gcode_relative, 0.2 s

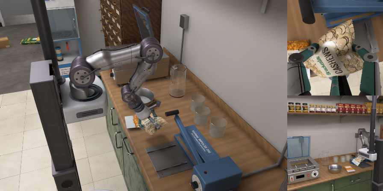R 358 -55 141, 51 -10 -86, -61 -74 -28, 76, tips 0 -48 123, 37 21 123, -38 22 123. Camera 0 -934 939, 28 79 -55, 94 -33 0

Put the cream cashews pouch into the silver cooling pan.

G91 G1 X10.8 Y54.8 Z6.2 A0.7 B-1.6 C8.6 S64.9
M100 (thumb) 0.0 -2.0 0.0
M100 (index) 3.8 2.4 1.1
M100 (middle) -4.0 1.6 1.2
